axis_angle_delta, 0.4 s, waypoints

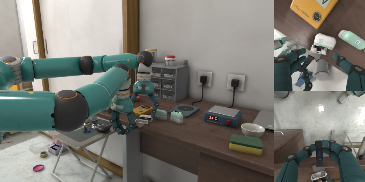R 569 76 11, 3 10 -99, -74 67 4, 13, tips 0 -17 145, 12 13 146, -12 14 146. L 657 161 44, -5 -11 -99, 98 -19 -3, 70, tips 0 45 145, 12 -43 147, -12 -43 147. Camera 536 -670 365, 11 96 -25, 99 -11 0

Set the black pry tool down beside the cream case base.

right position: 0.0 0.0 0.0; gripper: 0.0; thumb: 0.0 2.5 -1.2; index: 0.0 -2.1 -1.0; middle: 0.0 -2.1 -0.9
left position: -0.1 -0.1 0.0; rotation: -0.49 0.33 0.81 0.7; gripper: 7.0; thumb: 0.0 0.0 0.0; index: 0.0 0.0 0.0; middle: 0.0 0.0 0.0
